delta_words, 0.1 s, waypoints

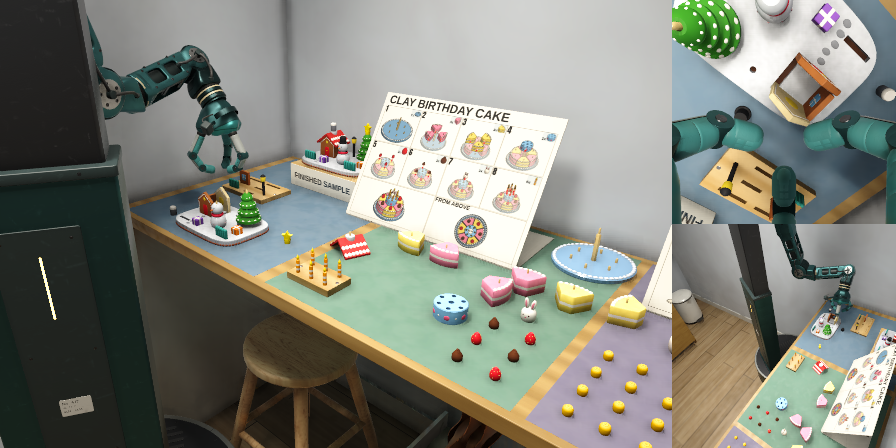R -257 393 1175, 0 100 -3, -84 2 55, 33, tips 0 -25 136, 21 12 137, -21 12 136. Base. Camera 498, 0 41 91, 100 0 0

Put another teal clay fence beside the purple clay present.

R right 1 down 1 away 100 tipaway 1 ccw 14 tipleft 1 close 1t500500500i499500500m501500500 B500500500
